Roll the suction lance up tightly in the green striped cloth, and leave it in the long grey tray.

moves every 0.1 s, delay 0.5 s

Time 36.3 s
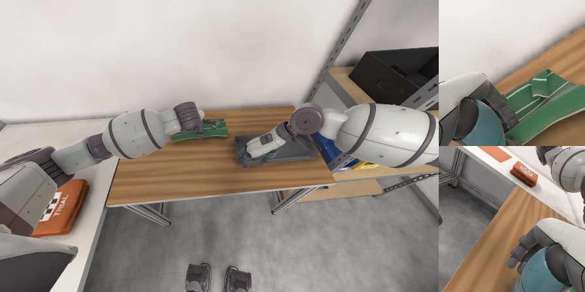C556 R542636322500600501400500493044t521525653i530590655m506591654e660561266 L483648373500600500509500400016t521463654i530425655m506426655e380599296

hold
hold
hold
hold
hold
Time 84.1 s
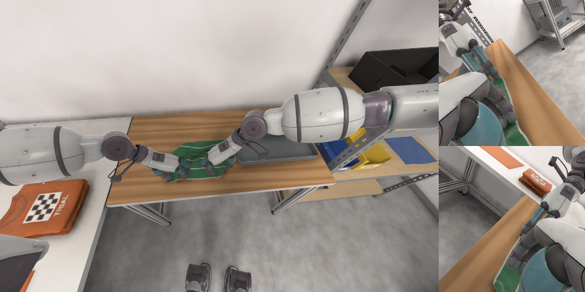C556 R507646321499600500402499478044t521526653i530591654m506590654e632546303 L459652316509600501401509493045t521475653i530410655m506410654e341553265

Lt500499500
hold
hold
hold
L502501500t500497500i500505500m500503500
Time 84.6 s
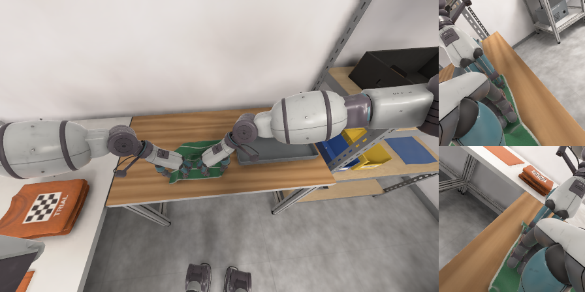C556 R502652322500600499402499478044t521526653i530591654m506590654e626549307 L461652318501600499400501493045t521475653i530410655m506410654e343555270

R500502500 L504501500t500499500i500502500m500501500
R500504500 L504500500t500494499i500505499m500502499
R500505500 L503500500t500498500i500502500m500502500
R500505500 L501502500501500499500t500498500i500503500m500501500
L500504500t500494499i500506499m500503500
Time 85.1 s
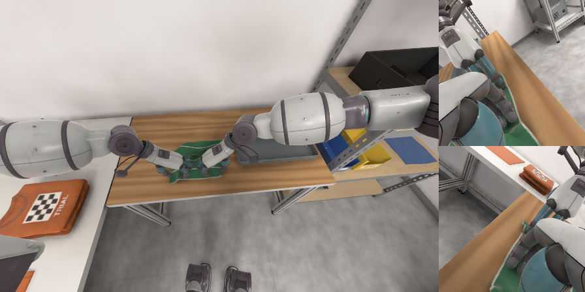C556 R502652322499600500402499478044t521526653i530591654m506590654e626550307 L461652318500600499400500493044t521474653i530410655m506410654e343555270

R500504500500500501500 L500504501500500500500t501487498i500510498m500505499
hold
Lt500494499i500504499
Lt500501500m500502500
Lt499503501i500499501
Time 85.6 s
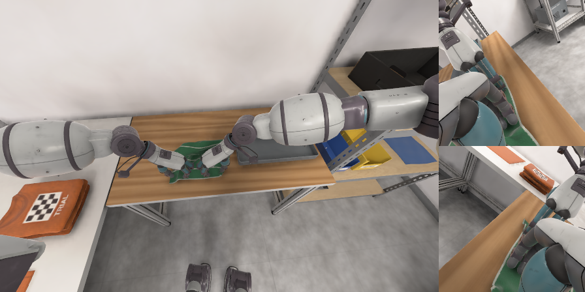C556 R502653322500600500402500478044t521526653i530591654m506590654e626550308 L462653318501600500400501493036t522470653i530415655m506413654e344556272

Lt499505502i500498502
R500504500500500500500 L500501500i500498501m500500501
Rt500502500m500499500 L500503500t500501500i500500501m500501500
R499504500t500505500i500496500m500495500 L501504500t500494499i500504499m500504500
R498503500 L502504501t501489497i500508498m500505499
R496504499m500495500 L503504501t501488497i500508498m500505499
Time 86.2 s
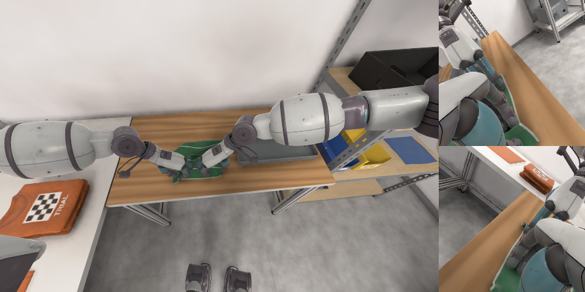C556 R502653322500600500402500478044t521526653i530591654m506590654e626550308 L462653319501600499400501493019t522460651i530424653m506418653e344556272

R496504499t500504500i500496500m500495500 L503503501t501490497i500506498m500504499
R496504499t501500500m500495500 L503502501
R496503499i500497500m500495500 L503503501i500502500m500502500
R495503499i500496500m500495500 L503503501t500497500i500502500
R496504499m500495500 L503503500i500502500
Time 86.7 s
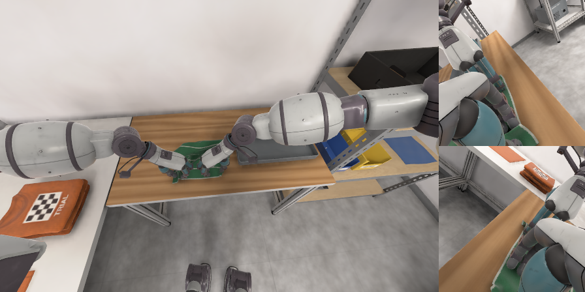C556 R502653322501600501402501479039t521527653i530588654m506586654e625549308 L463653319501600500400501493014t522458652i530426653m506422654e344557272

R496504499i500497500m500495500 L504503500t500495499i500502500m500501500
R496504499i500496500m500495500 L504503501t501494499i500503500m500502500
R496504499m500495500 L505504501
R496504499i500497500m500495500 L504504501t501493498i500504499m500502500
R496504499i500496500m500495500 Lt501492498m500502500
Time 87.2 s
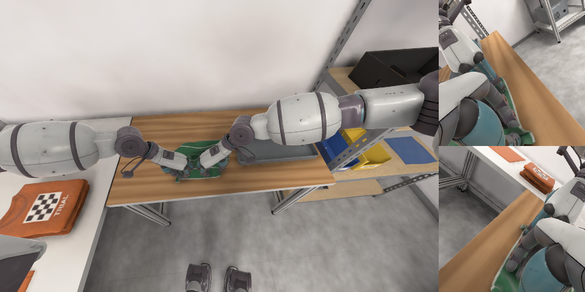C556 R500653322501600501402501479034t521526653i530583654m506579654e624550309 L465654319501600499400501493001t522451650i530433652m506427652e345558274

R496503499m500495500 L501503501i500505499
R496504499i500497500m500495500
R496504499i500496500m500495500 Lt501491497m500501500
Rm500495500 Li499506498m500501500
Ri500496500m500496500 L500504500
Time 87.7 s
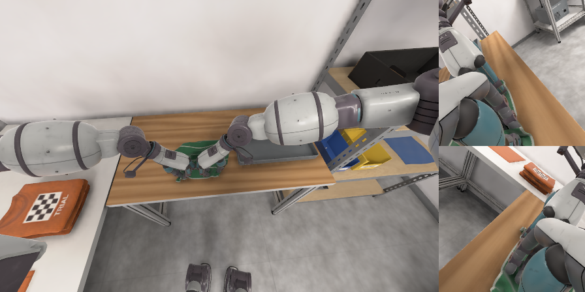C556 R498653322501600501402501478028t521525653i530577654m506571654e622550310 L467654319501600499400501493000t522452651i530433652m506429652e346558275

Ri500496500 Lm500501500
hold
Ri500496500 L500503501t501490497
Ri500496500
Ri500496500
